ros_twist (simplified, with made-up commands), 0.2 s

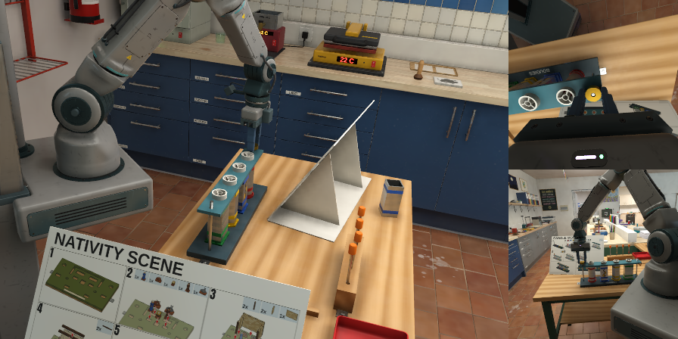R 516 -45 154, 0 0 -100, 83 56 0, 29. Base. Camera -248 -1070 714, 54 71 -45, 82 -57 8

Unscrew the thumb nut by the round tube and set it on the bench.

twist: {linear: {x: -0.002, y: 0.000, z: 0.001}, angular: {x: 0.00, y: 0.00, z: 2.15}}
gripper: {position: 0.000}
cmd_vel: {linear: {x: 0.000, y: 0.000}, angular: {z: 0.00}}
